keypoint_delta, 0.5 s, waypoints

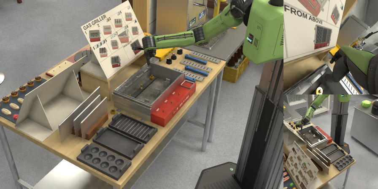R 43 1054 1741, 4 99 13, 12 -13 98, 27, tips 15 18 124, 15 76 125, 6 43 74, -10 41 66. Base. Camera 2008, 0 60 80, 100 0 0

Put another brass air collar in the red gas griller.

R501500501500500504499501495t500500500i500500500m500500500r500500499 B500500421
